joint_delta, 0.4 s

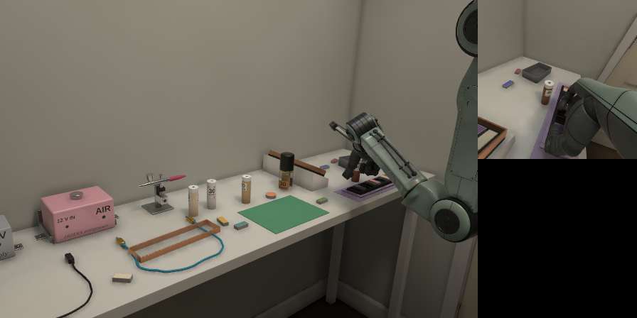R joints 23 -6 127 -39 -94 80, 412 -282 833, 32 -17 -93, -32 -94 6, 24, tips 22 26 128, 22 87 130, 8 53 89, -13 49 79. Torso joints 587. Base. Camera 14 966 1280, 55 -78 -31, -81 -58 3

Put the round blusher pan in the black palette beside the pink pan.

R336528480438402613501t500500500i500500500m500499500r500500500 B500500500
